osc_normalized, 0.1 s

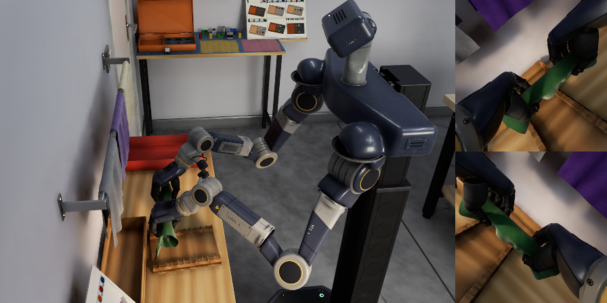R 567 -81 109, 10 15 -98, 96 26 14, 15, tips 18 30 124, 21 64 126, 4 56 127, -13 53 123, -28 54 109. L 567 39 109, 10 -15 -98, -95 27 -14, 14, tips 18 -32 123, 21 -66 126, 3 -58 126, -13 -55 122, -28 -56 110. Base. Camera 515 1095 1057, -11 -83 -54, -99 12 1

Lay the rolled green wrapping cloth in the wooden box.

[0.000, 0.000, 0.000, 0.000, 0.000, 0.000, 1.00, 0.000, 0.000, 0.000, 0.000, 0.000, 0.000, 0.000, 0.000, 0.000, 0.000, 0.000, 0.000, 0.000, 0.000, 0.000, 0.000, 0.000, 0.000, 0.000, 0.000, 0.000, 1.00, 0.000, 0.000, 0.000, 0.000, 0.000, 0.000, 0.000, 0.000, 0.000, 0.000, 0.000, 0.000, 0.000, 0.000, 0.000, 0.002, 0.017, 0.000]
